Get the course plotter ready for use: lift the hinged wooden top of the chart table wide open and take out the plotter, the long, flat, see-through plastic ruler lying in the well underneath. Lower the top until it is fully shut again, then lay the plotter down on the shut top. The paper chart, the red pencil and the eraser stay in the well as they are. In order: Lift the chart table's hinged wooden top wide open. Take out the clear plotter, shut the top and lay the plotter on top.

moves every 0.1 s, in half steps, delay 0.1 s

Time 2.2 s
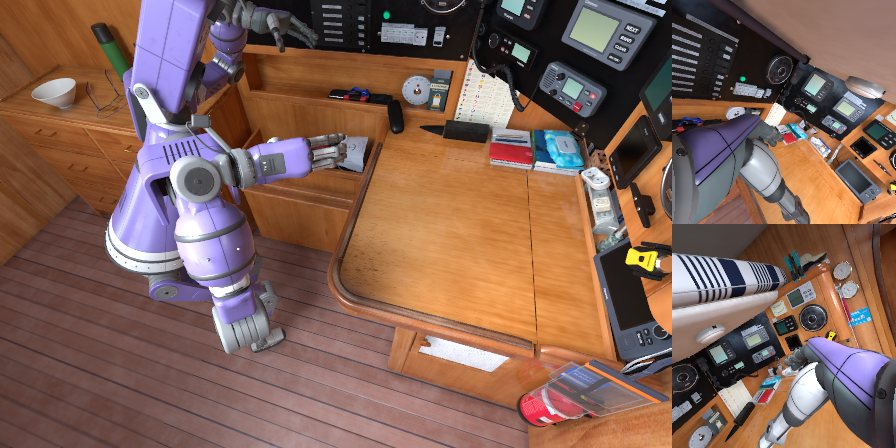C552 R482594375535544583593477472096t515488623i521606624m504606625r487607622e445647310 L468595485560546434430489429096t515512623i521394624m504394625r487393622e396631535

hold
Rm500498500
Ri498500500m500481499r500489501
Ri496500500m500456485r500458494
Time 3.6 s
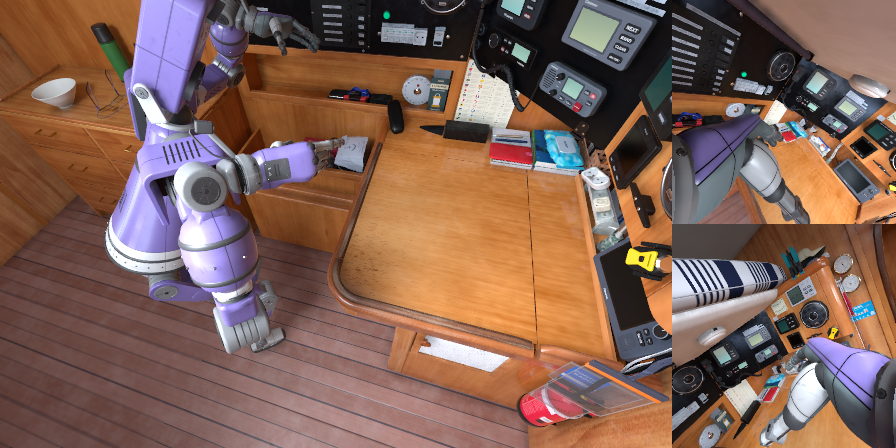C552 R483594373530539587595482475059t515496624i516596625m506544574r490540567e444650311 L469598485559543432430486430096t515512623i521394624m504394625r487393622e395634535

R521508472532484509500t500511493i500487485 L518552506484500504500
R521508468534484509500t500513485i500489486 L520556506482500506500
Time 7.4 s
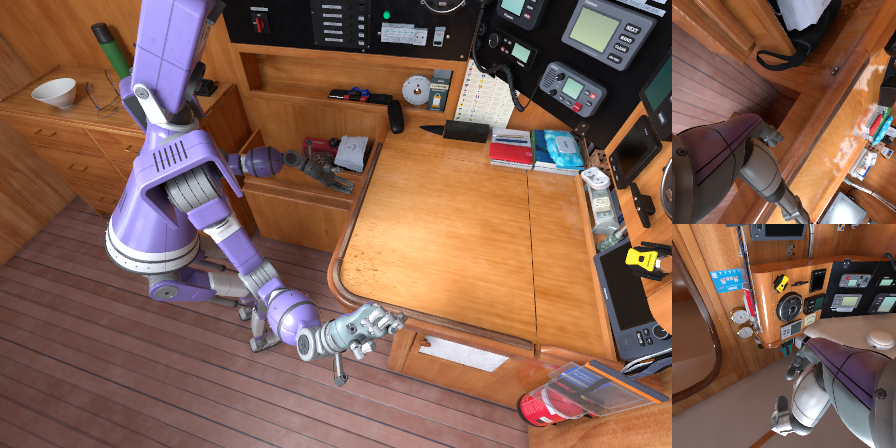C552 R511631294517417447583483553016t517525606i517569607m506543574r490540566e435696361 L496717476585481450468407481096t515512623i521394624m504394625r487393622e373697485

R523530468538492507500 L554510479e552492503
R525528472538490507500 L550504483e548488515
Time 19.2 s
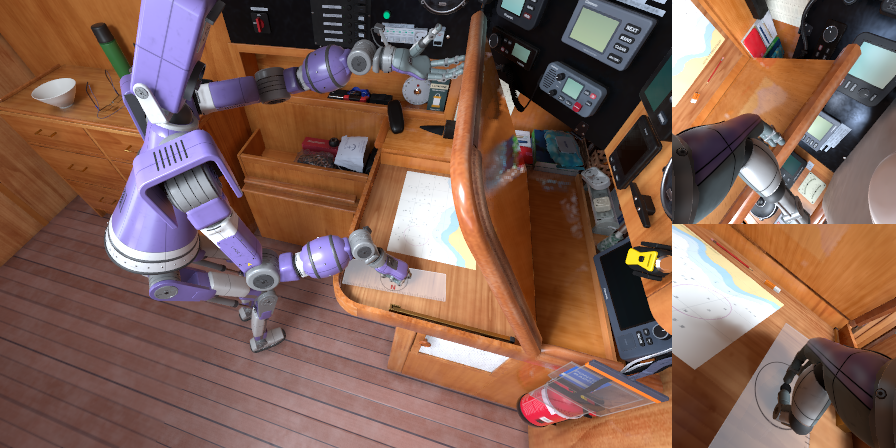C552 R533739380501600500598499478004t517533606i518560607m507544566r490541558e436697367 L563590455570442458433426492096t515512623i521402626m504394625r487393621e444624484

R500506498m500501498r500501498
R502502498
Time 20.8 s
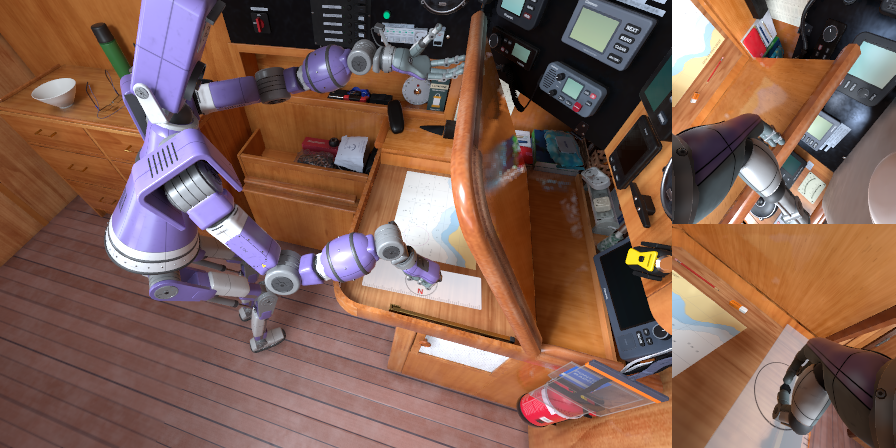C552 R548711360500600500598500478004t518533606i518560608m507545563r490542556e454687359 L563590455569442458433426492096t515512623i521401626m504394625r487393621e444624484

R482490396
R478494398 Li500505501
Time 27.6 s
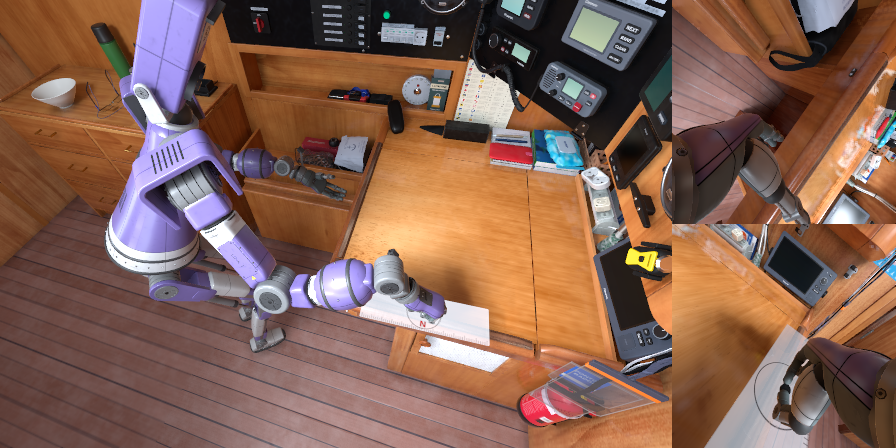C552 R547709341500600500598500478004t518533606i518560608m507545563r490543556e451683345 L487720471586481452469407481096t515512623i521394624m504394625r487393621e365694492

R534506603 L476500488
R536510607
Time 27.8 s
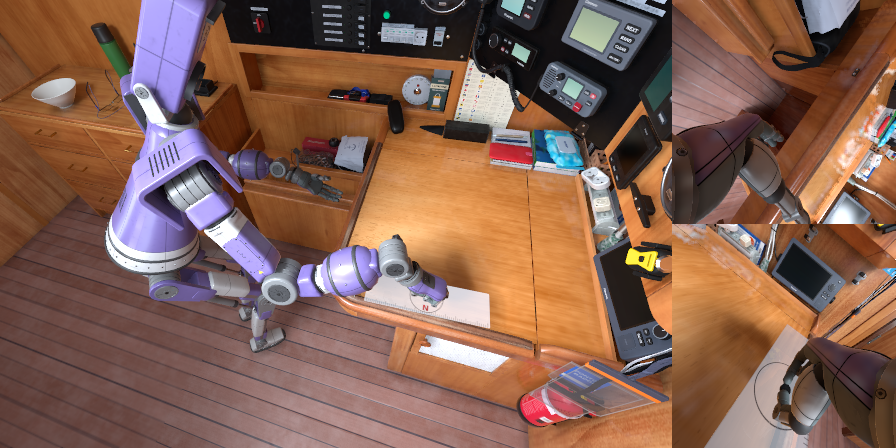C552 R550709352500600500598500478004t518533606i518560608m507545563r490543556e454683350 L483720469586481452469407481096t515512623i521394624m504394625r487393621e361694491

R534514603
R534518601
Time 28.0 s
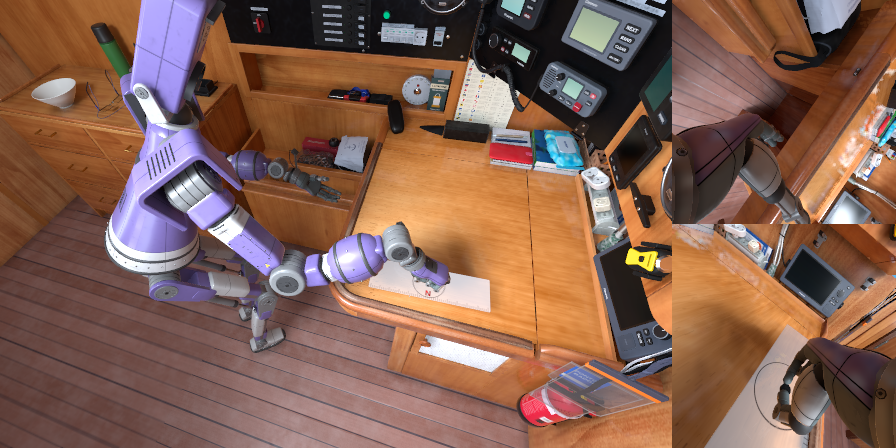C552 R554710363500600500598500478004t518533606i518560608m507545563r490543556e458683357 L482720469586481452469407481096t515512623i521394624m504394625r487393621e360694491

R530522589
R523524576
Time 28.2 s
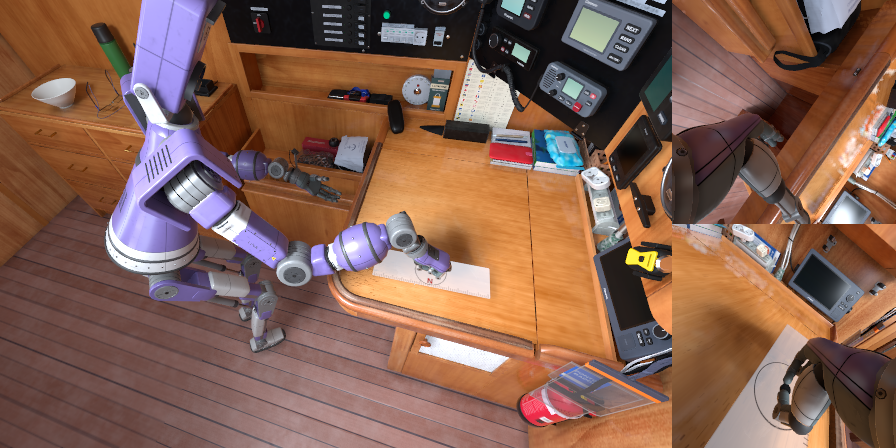C552 R557712373500600500598500478004t518533606i518560608m507545563r490543556e461683363 L482720469586481452469407481096t515512623i521394624m504394625r487393621e360694491

R517526558
R513526542
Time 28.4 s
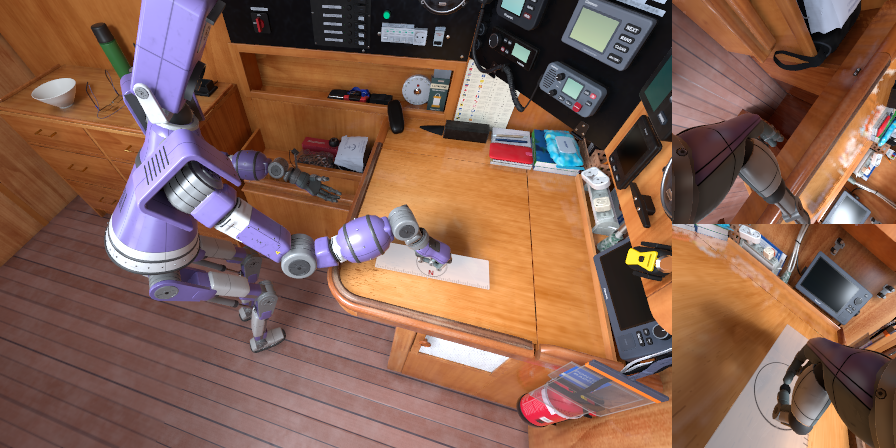C552 R560715380500600500598500478004t518533606i518560608m507545563r490543556e463682368 L482720469586481452469407481096t515512623i521394624m504394625r487393621e360694491

R508526526
R504524510
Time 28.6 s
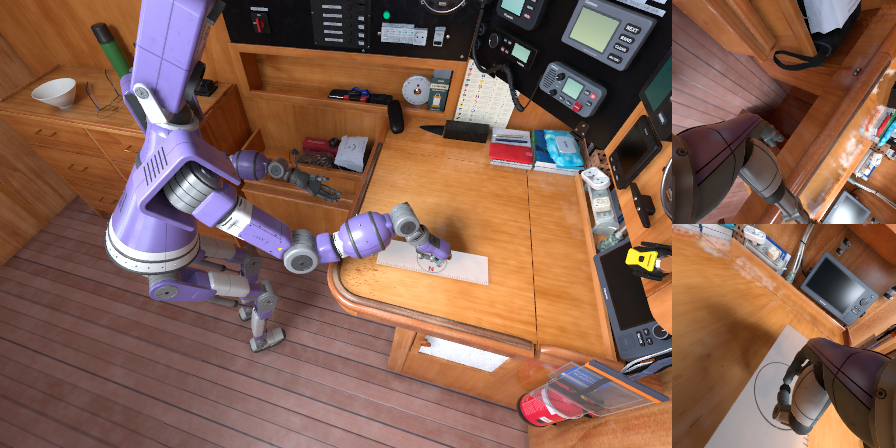C552 R561718384500600500598500478004t518533606i518560608m507545563r490543556e464681372 L482720469586481452469407481096t515512623i521394624m504394625r487393621e360694491

R500518502
hold
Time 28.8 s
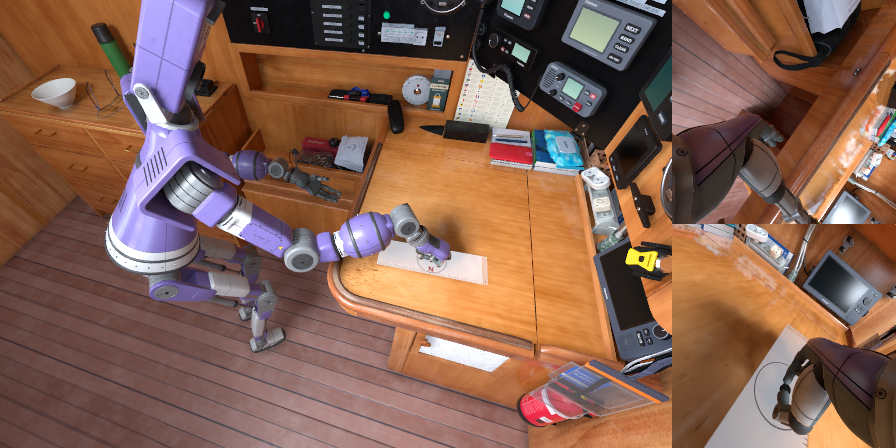C552 R561720385500600500598500478004t518533606i518560607m507545563r490543556e465681373 L482720469585481452469407481096t515512623i521394624m504394625r487393621e360694491

hold
hold
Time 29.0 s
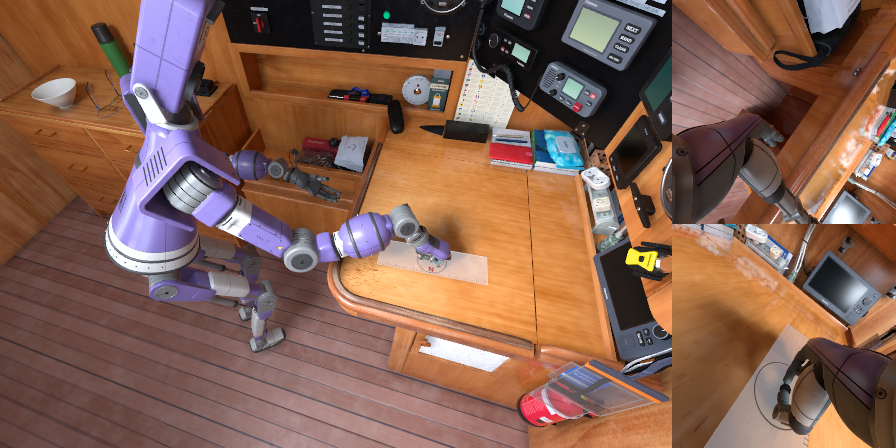C552 R561720385501600500598499478004t518533606i518560607m507545563r490543556e464681373 L482720469585481452469407481096t515512623i521394624m504394625r487393621e360694491

R498506500t500503498i501496498
Rt500501500i500499500
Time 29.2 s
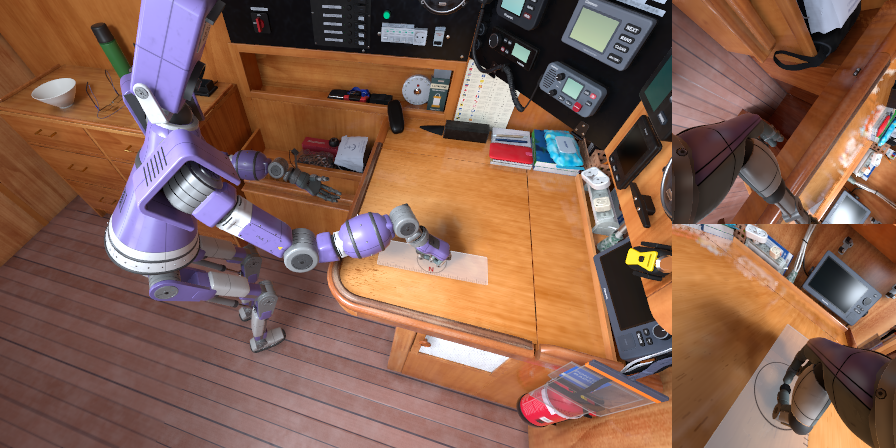C552 R561720385501600500598499478004t518533606i518560607m507545563r490543556e464681373 L482720469585481452469407481096t515512623i521394624m504394625r487393621e360694491

Rt500499500i500501500
Rt500498500i500502500
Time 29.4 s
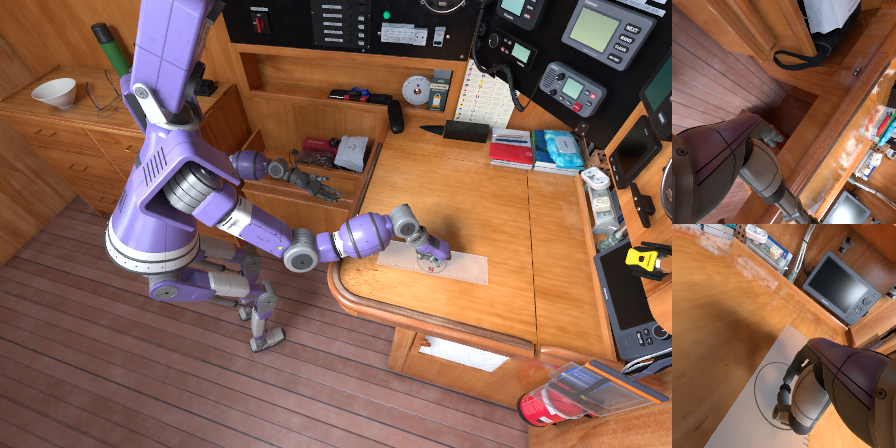C552 R561720385501600500598499478004t518533606i518560607m507545563r490543556e464681373 L482720469585481452469407481096t515512623i521394624m504394625r487393621e360694491

Rt500497501i500503500
Rt500496501i499504500
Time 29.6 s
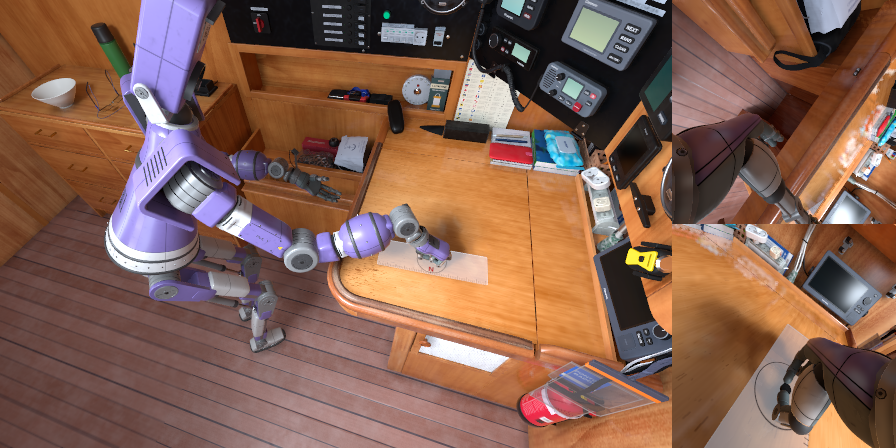C552 R561720385501600500598499478006t518532606i518560607m507545563r490543556e464681373 L482720469585481452469407481096t515512623i521394624m504394625r487393621e360694491

Rt499492500i498510501m500499504r500498504
Rt499491501i498510501m500500506r500499505
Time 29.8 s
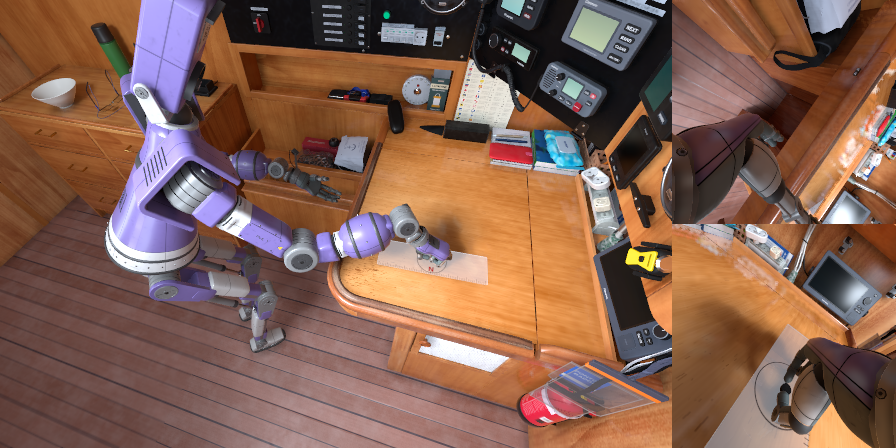C552 R561720385501600500598499478009t518530606i518563607m507545563r490543556e464681373 L482720469585481452469407481096t515512623i521394624m504394625r487393621e360694491

Rt499491501i499509501m500500506r500499505
Rt499494501i499506501m500500506r500499506
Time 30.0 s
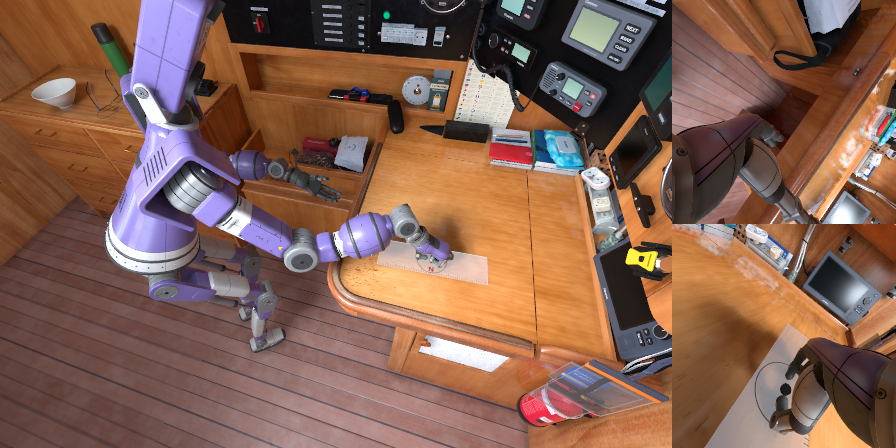C552 R561720385501600500598499478018t517524606i517569607m507544568r490542560e464681373 L482720469585481452469407481096t515512623i521394624m504394625r487393621e360694491

R498498498m500499506r500498506
R498484498t500503500i500497500m500500503r500499503
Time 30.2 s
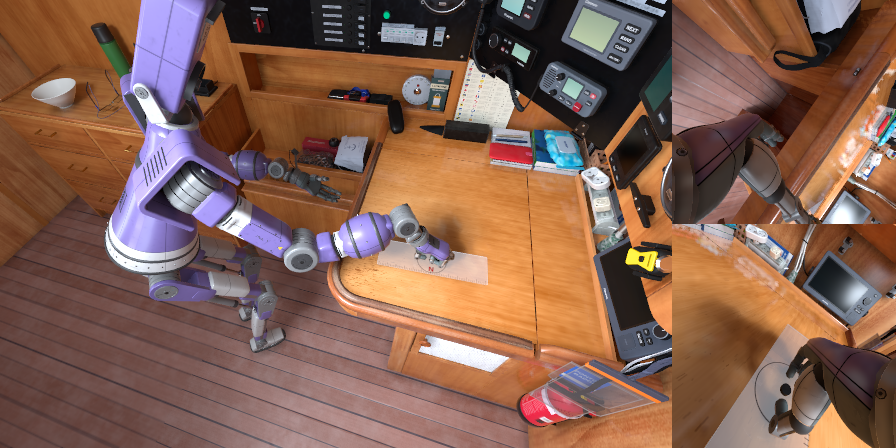C552 R561720385500600500598500478022t516521606i517572607m507544571r490541563e464681373 L482720469585481452469407481096t515512623i521394624m504394625r487393621e360694491

R500460498500500498500t501508498i501493498m500500498r500500499
R502434500498500494500t501510497i501490497r500500497
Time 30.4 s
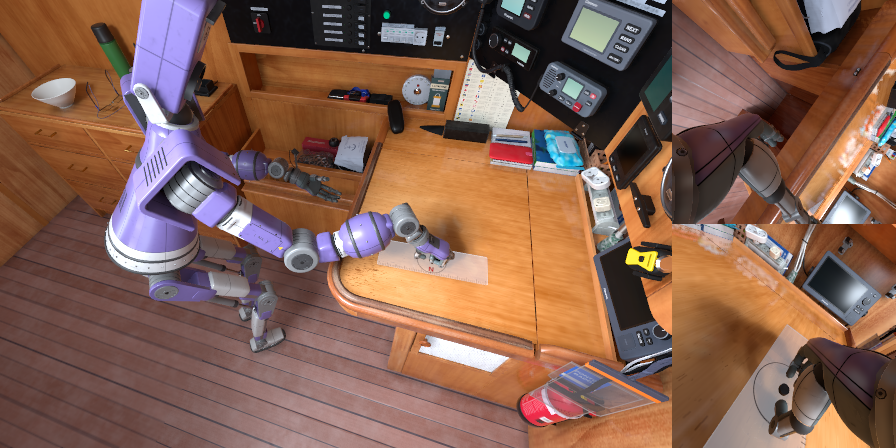C552 R561718385500600500598500478020t516522607i517571607m507544573r490540565e464681372 L482720469585481452469407481096t515512623i521394624m504394625r487393621e360694491

R504416500498500488500t500499500i500500501m500500502r500500501
R504406500496500484500t500497501
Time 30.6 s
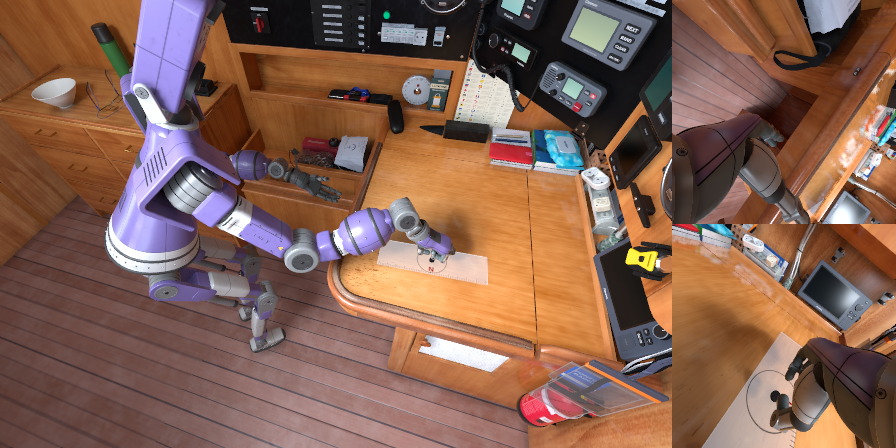C552 R561710385503600499598497478011t517528605i518565605m507544571r490540563e465681372 L482720469585481452469407481096t515512623i521394624m504394625r487393621e360694491

R504408498496500482500
R504418500496500484500t500499501
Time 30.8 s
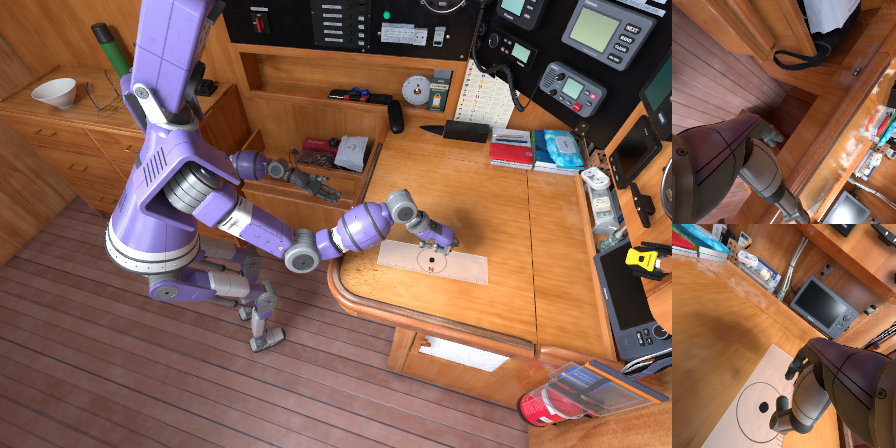C552 R562701385509600498597490478016t517525606i517568608m507544574r490540565e465681372 L482720469585481452469407481096t515512623i521394624m504394625r487393621e360694491

R506434500496500486500i500501500
R504450500498500488500
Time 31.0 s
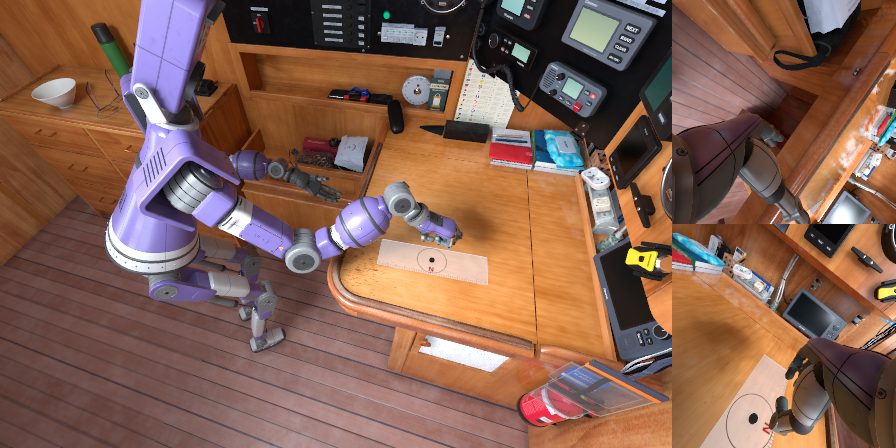C552 R563692385515599497596484479017t517524606i517569608m507544575r490540566e466680371 L482720469585481452469407481096t515512623i521394624m504394625r487393621e360694491

R502468500498500490500
hold
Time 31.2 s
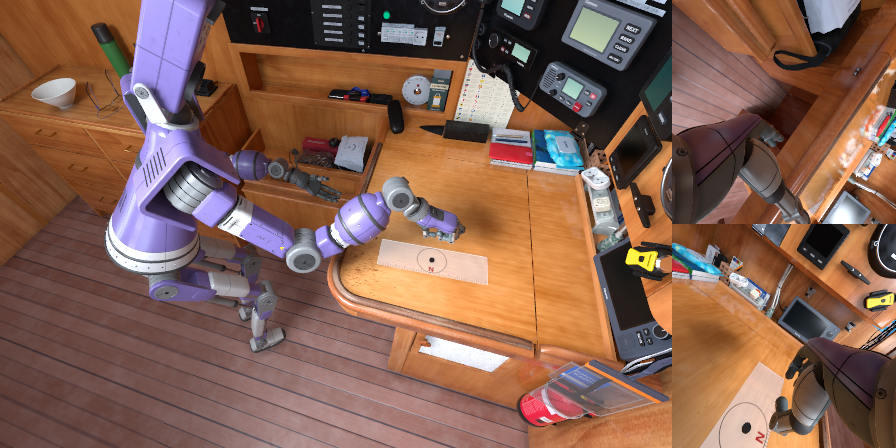C552 R563688385519598496596480479017t517524607i517569608m507544575r490540566e467679371 L482720469585481452469407481096t515512623i521394624m504394625r487393621e360694491

hold
hold
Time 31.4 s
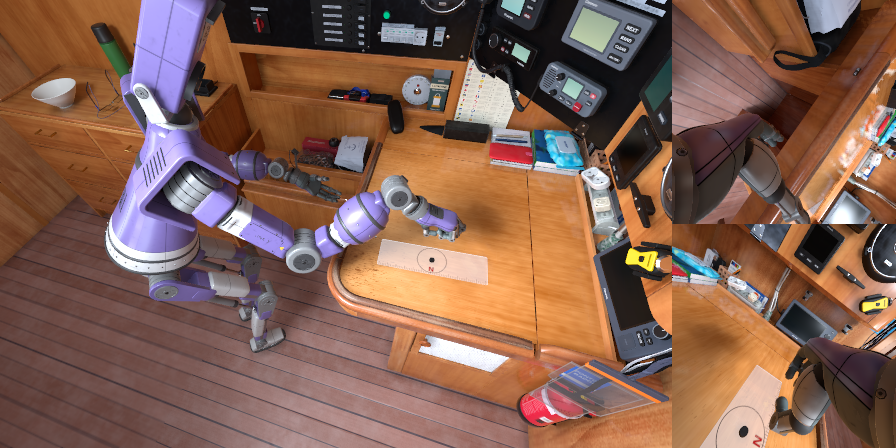C552 R563687385521598495595479479018t517524607i517570608m507544575r490540566e466679371 L482720469585481452469407481096t515512623i521394624m504394625r487393621e360694491

hold
hold
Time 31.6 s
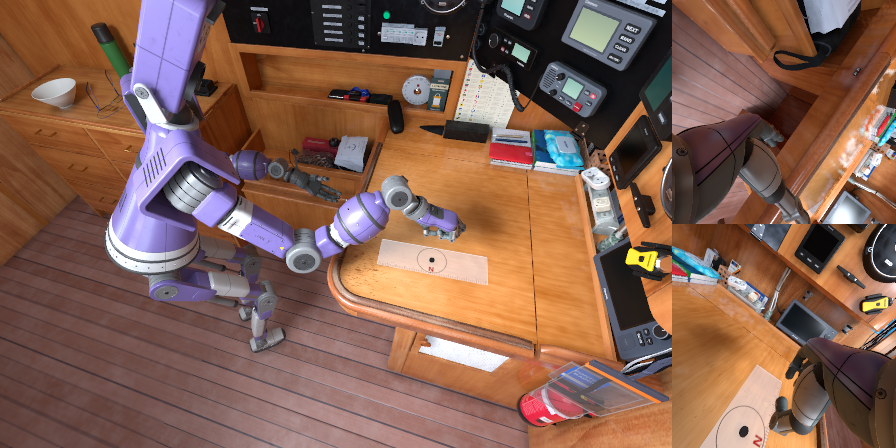C552 R563687385521598495595479479018t517524607i517570608m507544575r490540566e466679371 L482720469585481452469407481096t515512623i521394624m504394625r487393621e360694491

hold
hold
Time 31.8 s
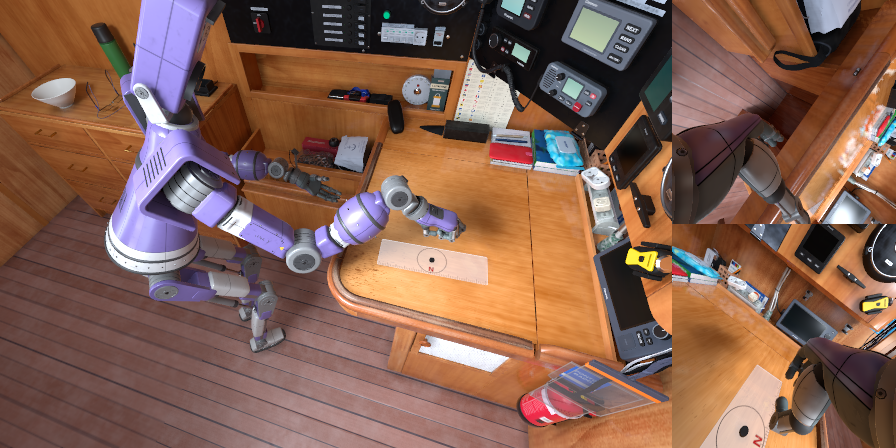C552 R563687385521598495595479479018t517524607i517570608m507544575r490540566e466679371 L482720469585481452469407481096t515512623i521394624m504394625r487393621e360694491

hold
hold
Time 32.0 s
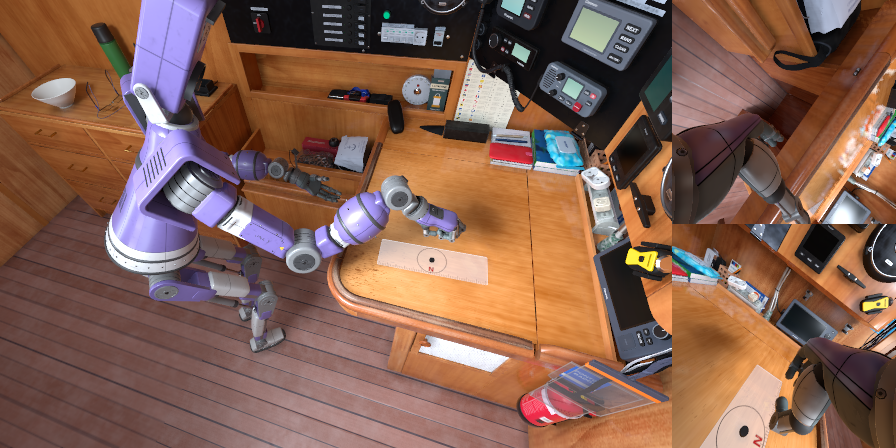C552 R563687385521598495595479479018t517524607i517570608m507544575r490540566e466679371 L482720469585481452469407481096t515512623i521394624m504394625r487393621e360694491

hold
hold
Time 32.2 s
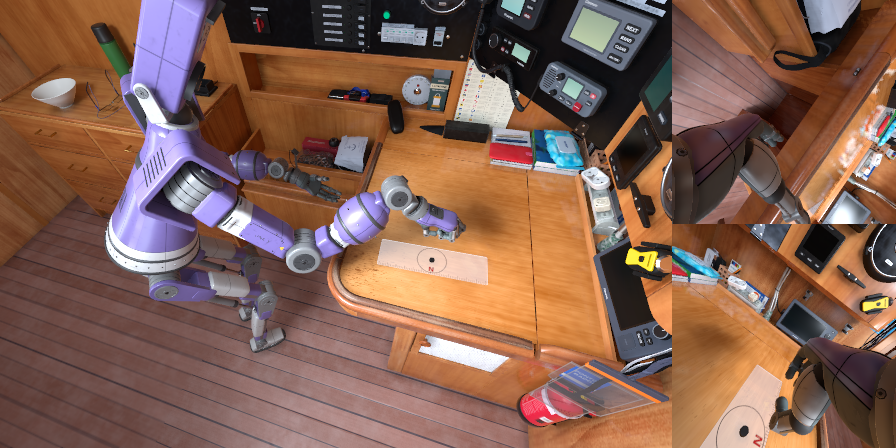C552 R563687385521598495595479479018t517524607i517570608m507544575r490540566e466679371 L482720469585481452469407481096t515512623i521394624m504394625r487393621e360694491

hold
hold
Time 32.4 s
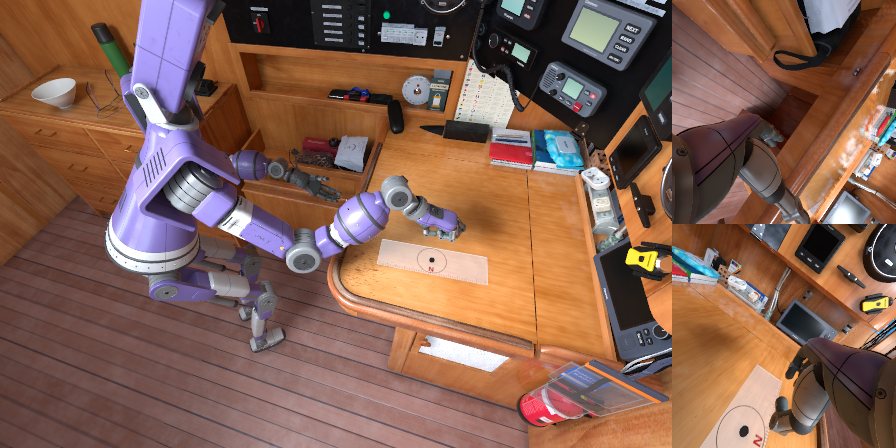C552 R563687385521598495595479479018t517524607i517570608m507544575r490540566e466679371 L482720469585481452469407481096t515512623i521394624m504394625r487393621e360694491

hold
hold
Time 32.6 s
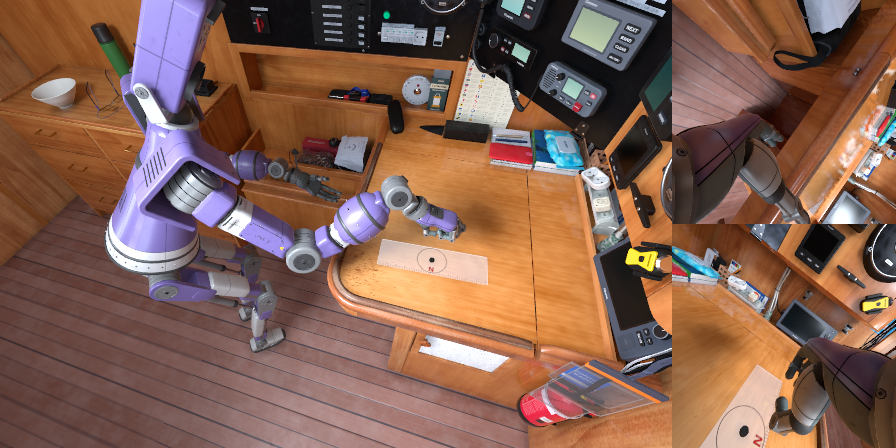C552 R563687385521598495595479479018t517524607i517570608m507544575r490540566e466679371 L482720469585481452469407481096t515512623i521394624m504394625r487393621e360694491

hold
hold
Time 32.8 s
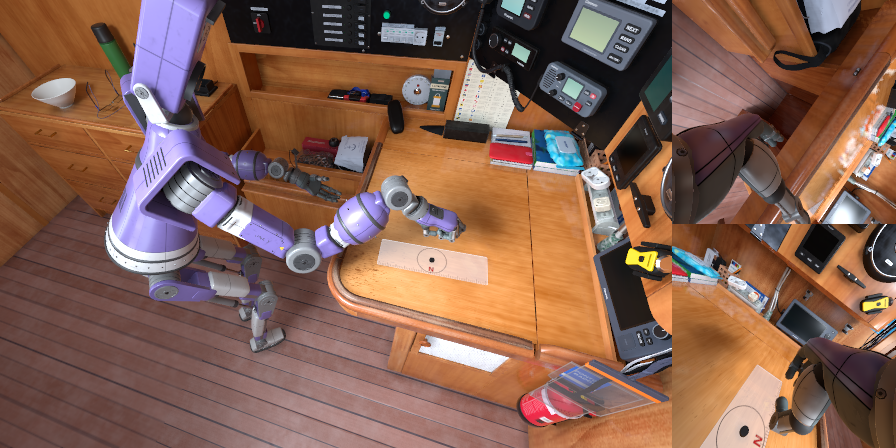C552 R563687385521598495595479479018t517524607i517570608m507544575r490540566e466679371 L482720469585481452469407481096t515512623i521394624m504394625r487393621e360694491

hold
hold
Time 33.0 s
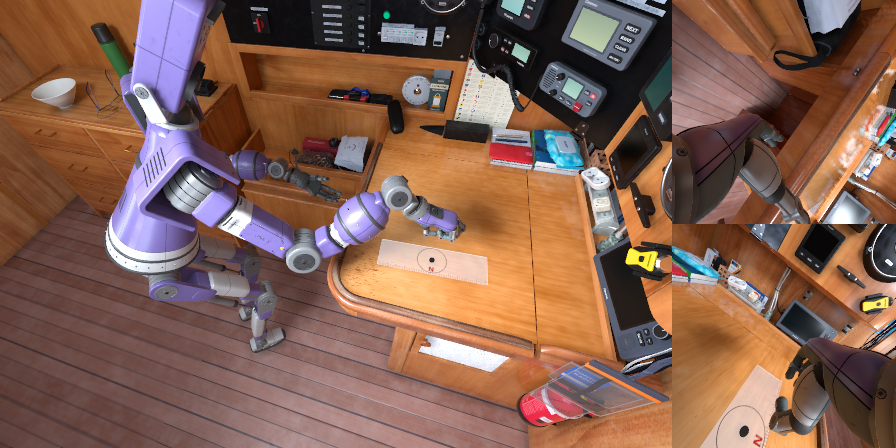C552 R563687385521598495595479479018t517524607i517570608m507544575r490540566e466679371 L482720469585481452469407481096t515512623i521394624m504394625r487393621e360694491

done
